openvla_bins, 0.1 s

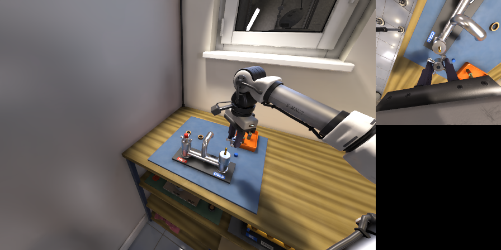R 169 58 517, 0 82 58, -30 -55 78, 30. Base. Camera 526, 0 -82 -58

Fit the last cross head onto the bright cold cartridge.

124 131 131 128 128 128 0 128 128 128
